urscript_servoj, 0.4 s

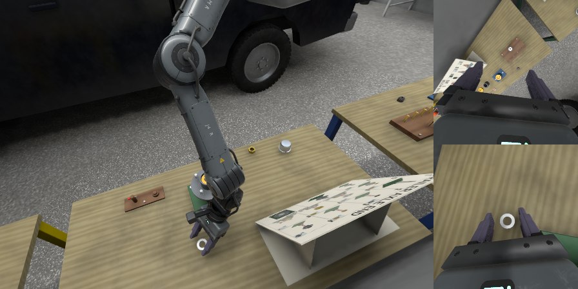R joints 37 58 -92 62 -34 -39 -1, 334 -650 33, 4 -59 -80, -100 -7 0, 54. L joints -25 136 32 94 -69 39 -124, 518 386 634, 18 -10 -98, -94 -31 -14, 94. Torso joints 615. Base. Camera 545 -673 696, -58 34 -74, 58 81 -8
servoj([0.6400, 1.0147, -1.6072, 1.0816, -0.5971, -0.6794, -0.0186]) # right
rq_move(108) # right
servoj([-0.4382, 2.3690, 0.5511, 1.6358, -1.2078, 0.6818, -2.1675]) # left
rq_move(0) # left
set_torso([0.615])
set_base([0.000, 0.000, 0.0000])

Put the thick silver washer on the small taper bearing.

servoj([0.6233, 0.9712, -1.6128, 1.0142, -0.5660, -0.6588, -0.0332]) # right
set_base([0.000, 0.000, 0.0001])
